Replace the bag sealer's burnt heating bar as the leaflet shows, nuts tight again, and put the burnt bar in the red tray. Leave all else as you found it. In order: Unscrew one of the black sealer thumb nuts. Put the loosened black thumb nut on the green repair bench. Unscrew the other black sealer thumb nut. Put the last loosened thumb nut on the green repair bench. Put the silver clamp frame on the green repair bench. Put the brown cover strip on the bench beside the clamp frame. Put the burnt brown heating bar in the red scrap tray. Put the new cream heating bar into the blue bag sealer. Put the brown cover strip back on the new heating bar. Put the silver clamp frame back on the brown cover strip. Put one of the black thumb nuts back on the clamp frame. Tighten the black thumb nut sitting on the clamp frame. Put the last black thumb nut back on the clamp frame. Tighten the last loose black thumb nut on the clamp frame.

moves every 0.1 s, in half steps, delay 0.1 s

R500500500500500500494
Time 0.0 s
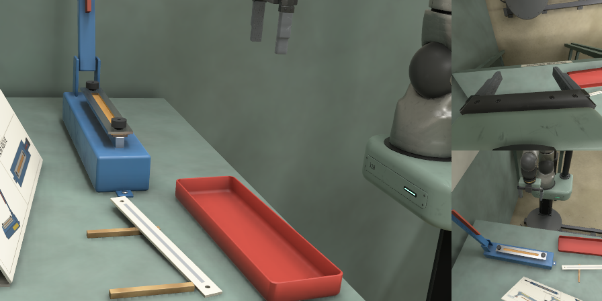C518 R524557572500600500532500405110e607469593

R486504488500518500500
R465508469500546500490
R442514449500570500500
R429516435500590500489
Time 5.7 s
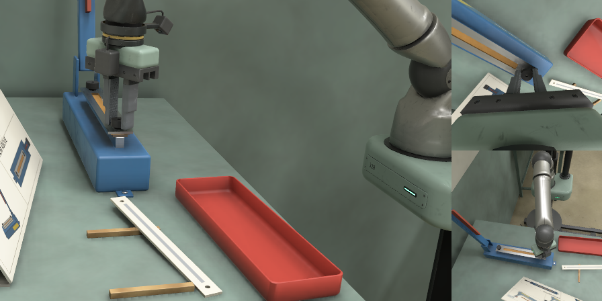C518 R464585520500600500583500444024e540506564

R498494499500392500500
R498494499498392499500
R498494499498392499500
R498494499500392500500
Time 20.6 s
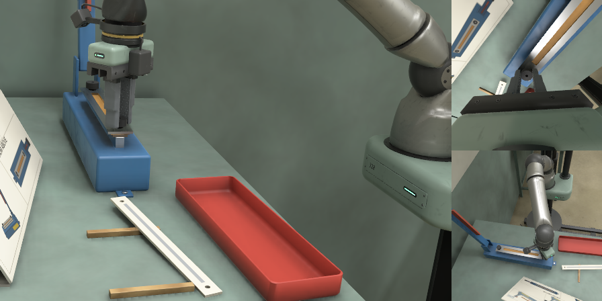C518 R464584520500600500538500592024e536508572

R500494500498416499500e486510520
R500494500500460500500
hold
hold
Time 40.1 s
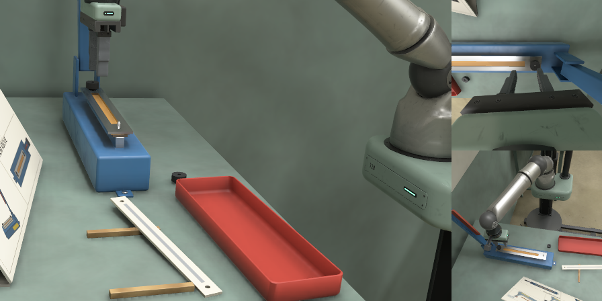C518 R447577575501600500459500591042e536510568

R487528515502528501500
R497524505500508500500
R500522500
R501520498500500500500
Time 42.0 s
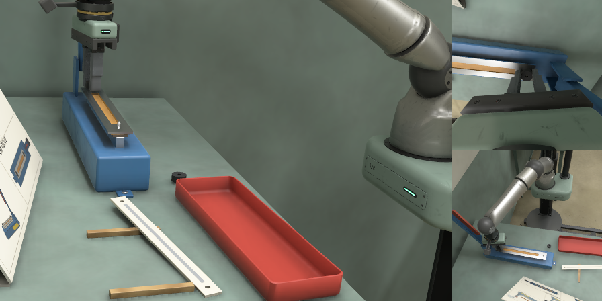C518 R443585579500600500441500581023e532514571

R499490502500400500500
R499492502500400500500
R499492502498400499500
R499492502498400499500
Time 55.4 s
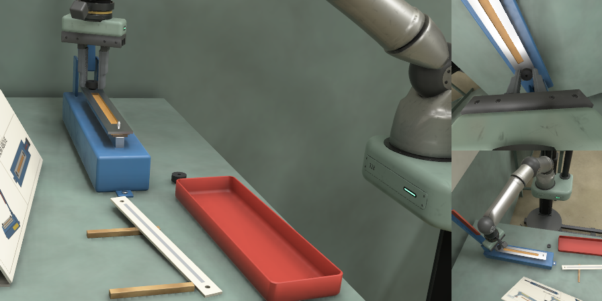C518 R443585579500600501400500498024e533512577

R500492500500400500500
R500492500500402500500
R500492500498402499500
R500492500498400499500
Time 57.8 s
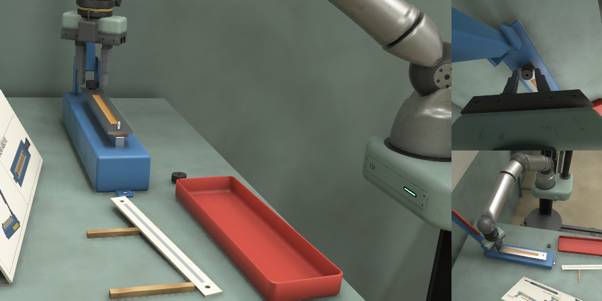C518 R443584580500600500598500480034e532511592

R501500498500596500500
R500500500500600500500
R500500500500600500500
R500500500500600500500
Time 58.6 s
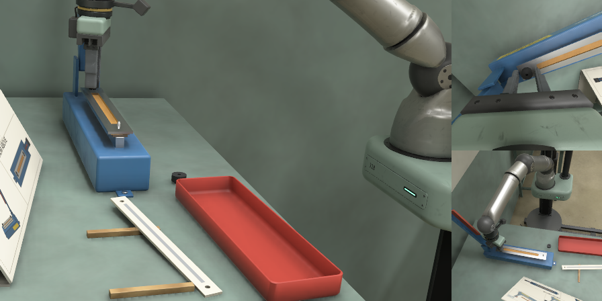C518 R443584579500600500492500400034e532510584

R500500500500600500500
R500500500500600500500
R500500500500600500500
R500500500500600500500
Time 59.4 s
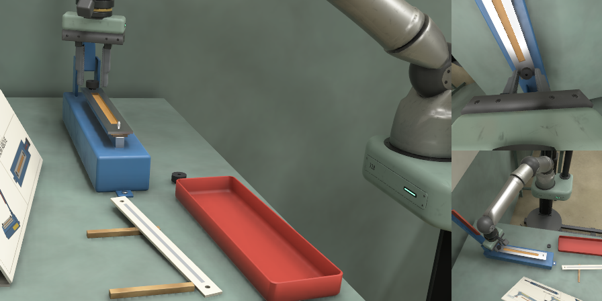C518 R443584579500600500400500504034e533512576

R500500500500600500500
R500500500502600501500
R500500500502600501500
R500500500500594500500
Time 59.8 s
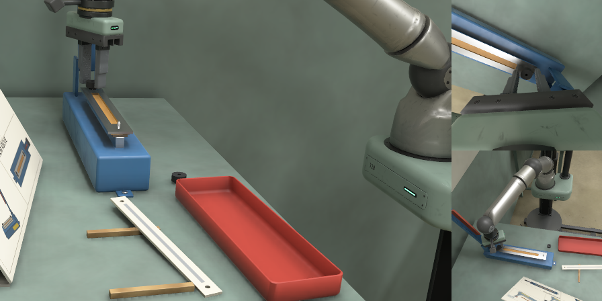C518 R443584579500600500425500566034e533513572

R502504501500572500500
R500506500500546500500
R500504500500522500500
hold
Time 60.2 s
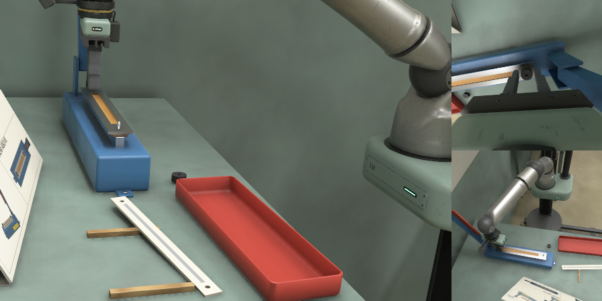C518 R443584579500600500477500597034e533514570

R500500500500500500500
R500500500500500500466
R500500500
hold
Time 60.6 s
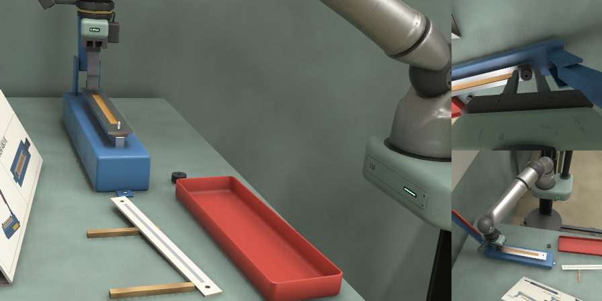C518 R443585579500600500483500599026e532514570

hold
R500498500500496500500
R500494500500484500500
R500492500500466500500
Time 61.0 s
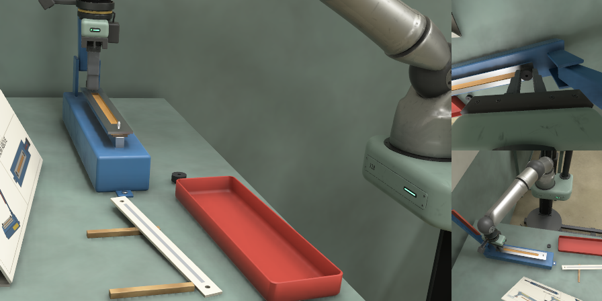C518 R443585579500600500481500598023e533514570

R500492500500438500500
R500492500500412500500
R500492500500402500500
R500492500500400500500
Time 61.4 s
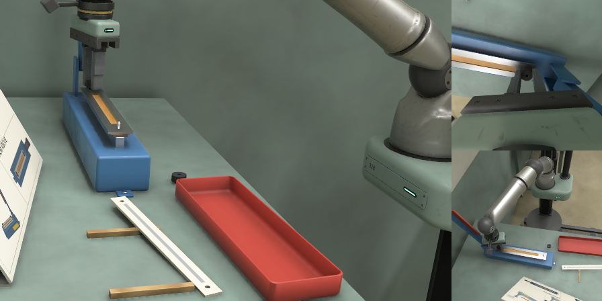C518 R443585579500600500433500574023e533513572

R500492500498402499500
R500492500498400499500
R500492500500400500500
R500492500500400500500
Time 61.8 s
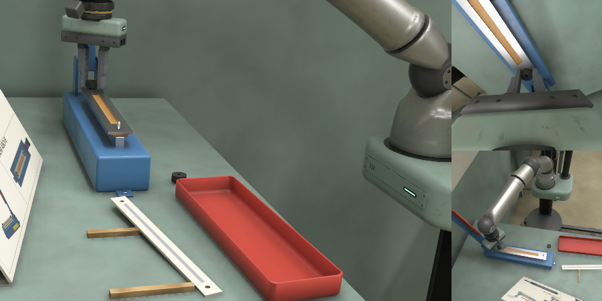C518 R443585579500600500400500508023e533512576

R500492500500400500500
R500492500500400500500
R500492500498400499500
R500492500498400499500
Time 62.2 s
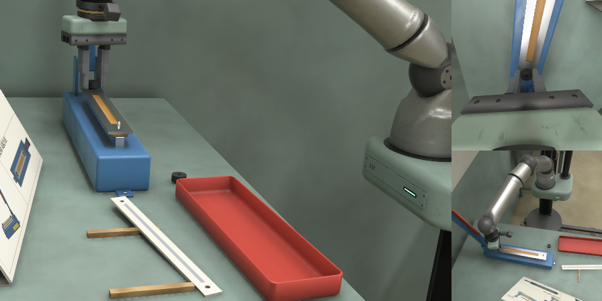C518 R443585579500600500423500436023e533511580

R500492500500400500500
R500492500500400500500
R500492500500400500500
R500492500500400500500
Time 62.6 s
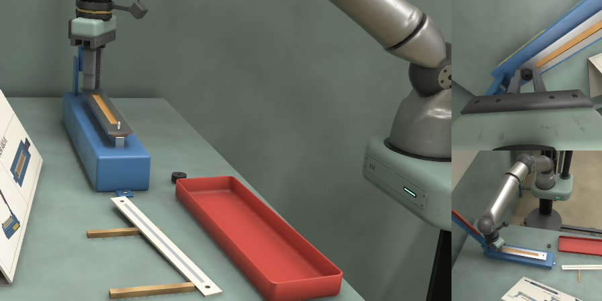C518 R443585579500600500489500401023e532510584

R500492500500400500500
R500492500500400500500
R500492500500400500500
R500492500498400499500
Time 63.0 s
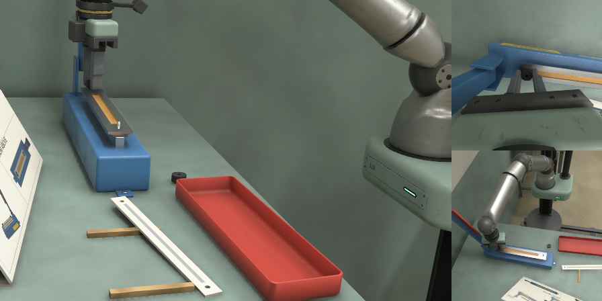C518 R443585579500600500561500421023e532510588

R500492500498400499500
R500492500500408500500
R500492500500444500500
hold
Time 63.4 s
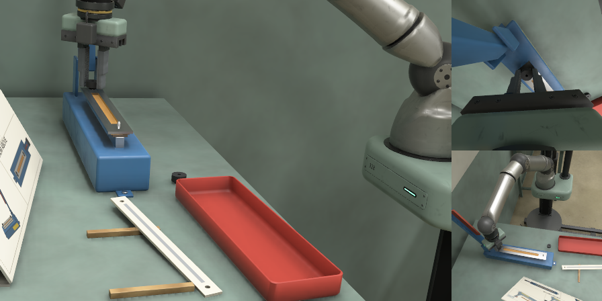C518 R443585579500600500598500479023e532511592

R499492502500498500500
hold
R500492500500500500511
hold
hold
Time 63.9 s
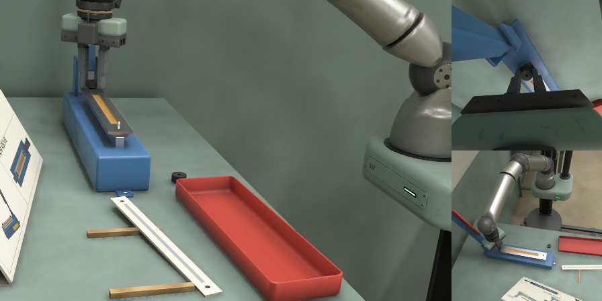C518 R443584579500600500599500483029e532511592

hold
R502504501500508500500
R502502501500544500500
R500502500500580500500
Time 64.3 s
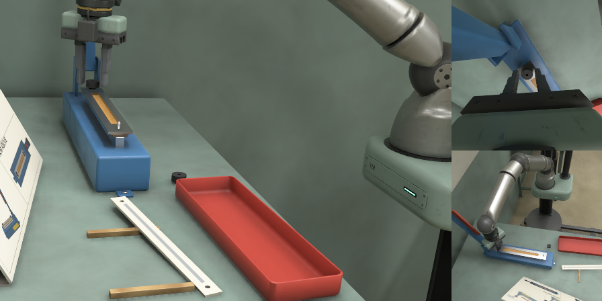C518 R443583579500600500598500480034e532511592

R501502498500596500500
R500500500500600500500
R500500500500600500500
R500500500500600500500
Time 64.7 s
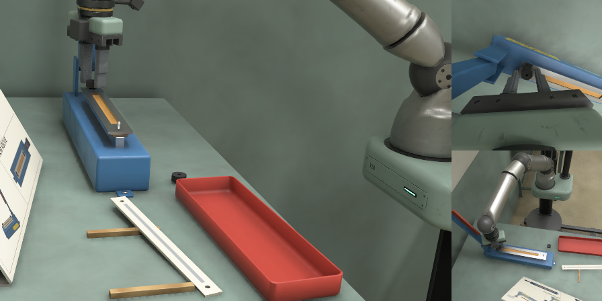C518 R443584579500600500571500429034e532510588

R500500500500600500500
R500500500500598500500
R500500500500600500500
R500500500500600500500
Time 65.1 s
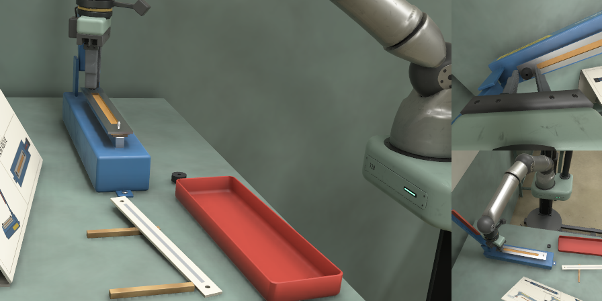C518 R443584579500600500502500400034e532510584

R500500500500598500500
R500500500500600500500
R502500501500600500500
R500500500500598500500
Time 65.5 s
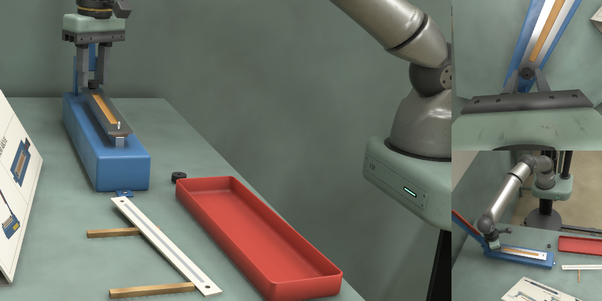C518 R443584579500600500425500434034e533511580

R500498500500600500500
R500500500500600500500
R500500500500600500500
R500500500500600500500
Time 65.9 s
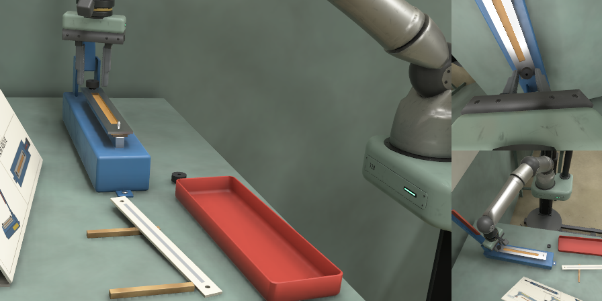C518 R443584579500600500400500504034e533512576

R500500500500600500500
R500500500500600500500
R500500500500600500500
R500500500502594501500
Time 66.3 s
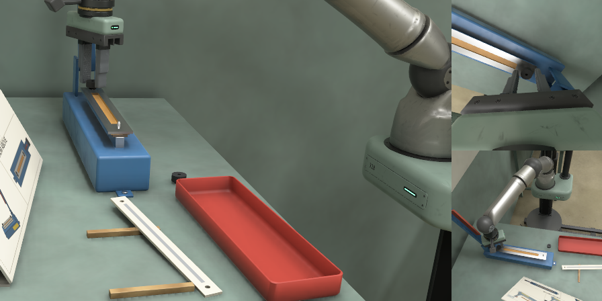C518 R443584580500600500432500573034e533513573

R500504500502572501500
R501506498500546500500
R500506500500522500500
R500502500500506500500
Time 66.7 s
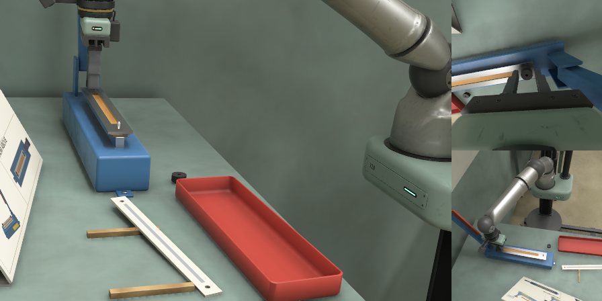C518 R443584579500600500481500598034e533514570

R500500500
R500498500500500500466
hold
R500500500
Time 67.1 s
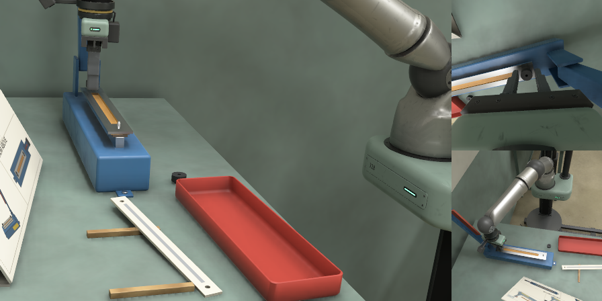C518 R443584579500600500484500599029e533514570

hold
R500500500500496500500
R500496500500484500500
R500494500500466500500
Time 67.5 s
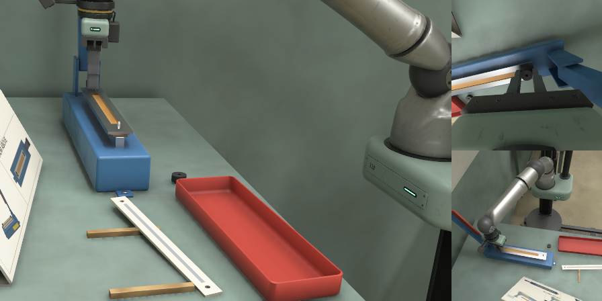C518 R443584579500600500481500598024e533514570

R500492500500438500500
R500492500500412500500
R500492500500402500500
R500492500500400500500
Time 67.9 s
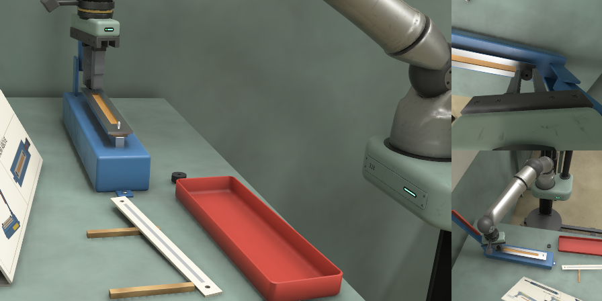C518 R443584579500600500434500575024e533513572

R500492500500400500500
R500492500500400500500
R500492500500400500500
R500492500500400500500
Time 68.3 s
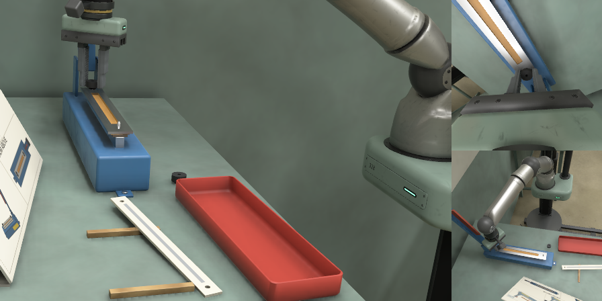C518 R443584579500600500400500508024e533512576

R500494500500400500500
R500494500500400500500
R500494500498400499500
R500494500498400499500
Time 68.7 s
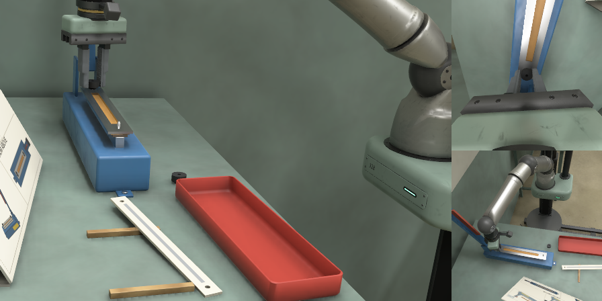C518 R443584579500600501417500444024e533511580

R500494500500402500500
R500494500500400500500
R500494500500400500500
R500494500500400500500
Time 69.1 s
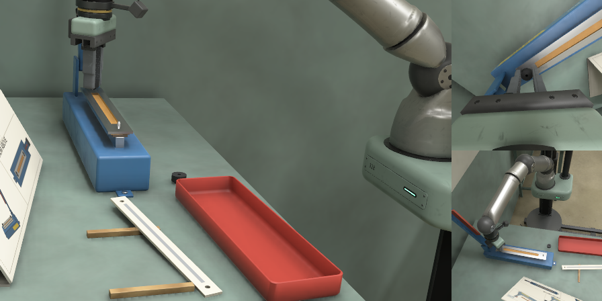C518 R443584579500600500480500402024e532510584

R500494500500400500500
R500494500500400500500
R502494501500400500500
R502494501500400500500
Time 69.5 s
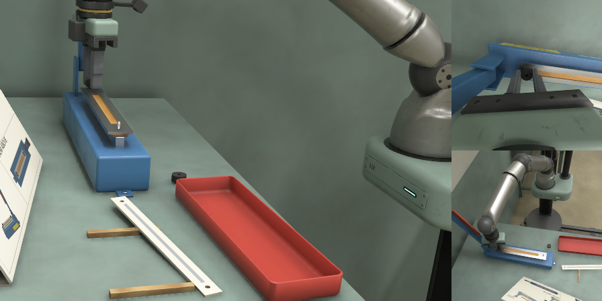C518 R443584579500600500561500421024e532510588

R500494500500400500500
R500494500500408500500
R500494500500444500500
R500494500500480500500
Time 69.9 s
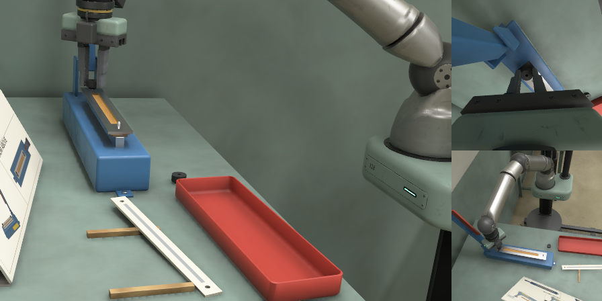C518 R443584579500600500597500474024e532511592

hold
hold
R500494500500502500510
hold
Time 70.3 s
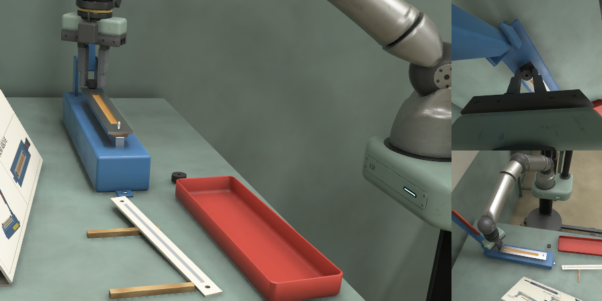C518 R443584579500600500599500483024e532511592

hold
hold
R502502501500508500500
R502502501500542500500
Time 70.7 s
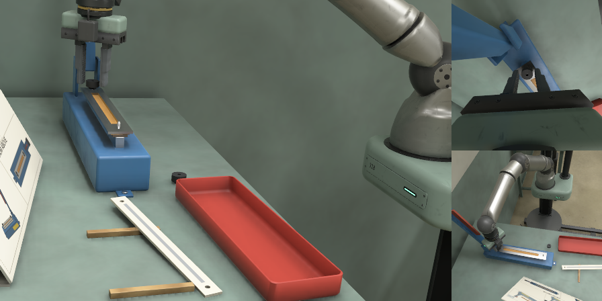C518 R443583579500600500598500482034e532511592

R500500500500580500500
R500500500500598500500
R500500500500600500500
R500502500500598500500
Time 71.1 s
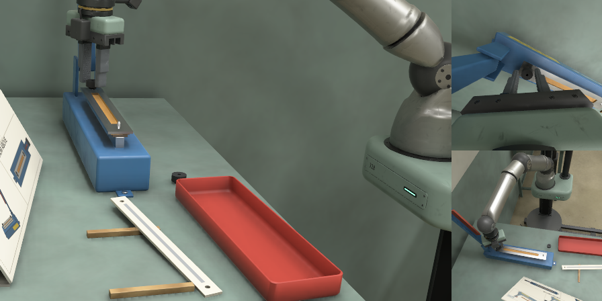C518 R443583580500600500571500429034e532510590

R500502500500600500500
R500500500500600500500
R500500500500600500500
R500500500500600500500
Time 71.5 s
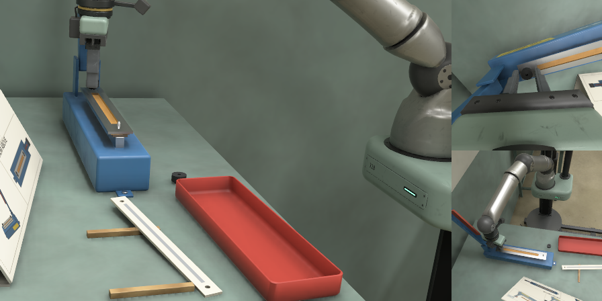C518 R443584579500600500502500400034e532510585

R500500500500600500500
R500500500500600500500
R500500500500600500500
R500498500500600500500
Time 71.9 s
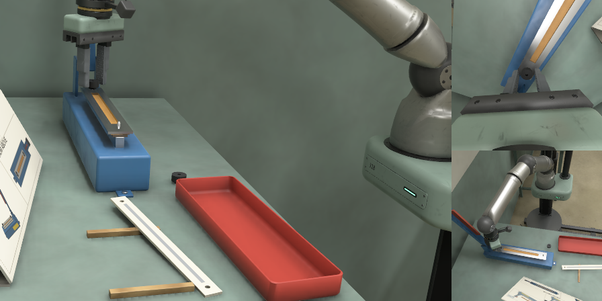C518 R443584579500600500439500421034e533511581

R500500500500600500500
R500500500500600500500
R500500500500598500500
R500500500500598500500
